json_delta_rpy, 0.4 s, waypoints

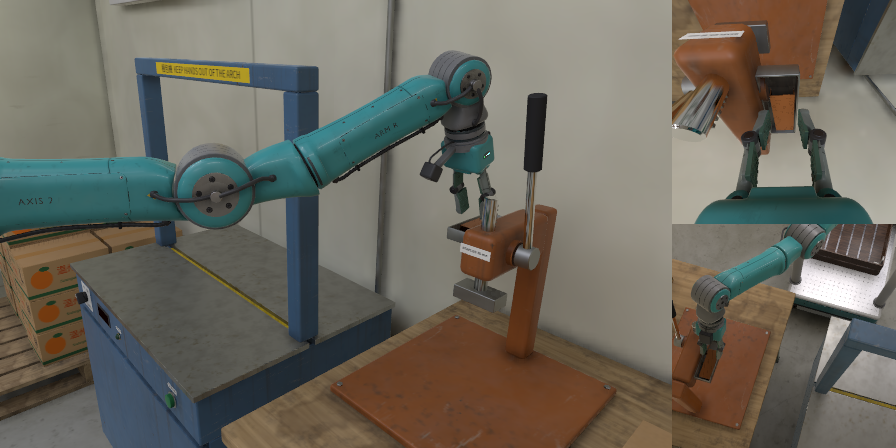R 1111 -369 344, 34 0 -94, 0 100 0, 36. Camera 378 -818 602, 63 70 -34, 74 -67 1

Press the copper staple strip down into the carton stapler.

{"arm": {"position": {"x": -26.7, "y": 16.9, "z": 53.0}, "rotation": {"roll": 0.0, "pitch": -0.1, "yaw": 0.0}}}
